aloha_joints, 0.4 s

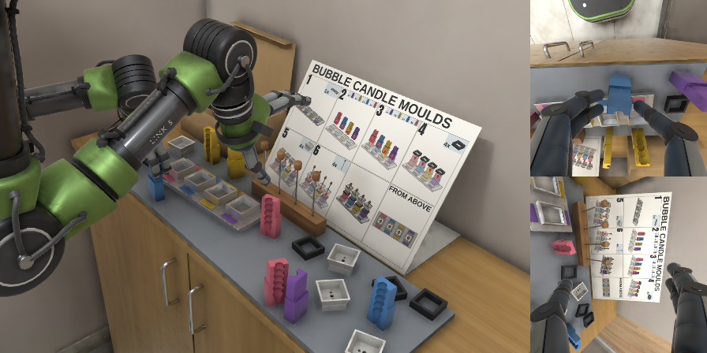R joints 4 -14 134 1 -105 -4, 482 -240 256, 82 0 -58, 58 0 82, 126, tips 0 -75 146, 12 74 147, -12 74 147. L joints -36 -2 101 -42 -100 -73, 443 63 98, 20 -5 -98, 28 96 0, 40, tips 0 29 146, 12 -28 147, -12 -28 147. Torso joints 837. Base. Camera -136 -716 678, 65 54 -54, 65 -76 3
[-0.621, -0.044, 1.763, -0.736, -1.747, -1.281, 0.32, 0.000, 0.029, 0.146, 0.012, -0.028, 0.147, -0.012, -0.028, 0.147, 0.075, -0.252, 2.340, 0.020, -1.829, -0.070, 1.00, 0.000, -0.075, 0.146, 0.012, 0.074, 0.147, -0.012, 0.074, 0.147, 0.837, 0.000, 0.000, 0.000]

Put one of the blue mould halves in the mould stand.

[-0.618, -0.047, 1.763, -0.732, -1.738, -1.276, 0.32, 0.000, 0.028, 0.146, 0.012, -0.027, 0.147, -0.012, -0.027, 0.147, 0.070, -0.254, 2.341, 0.015, -1.828, -0.054, 1.00, 0.000, -0.073, 0.146, 0.012, 0.072, 0.147, -0.012, 0.072, 0.147, 0.837, 0.000, 0.000, 0.000]
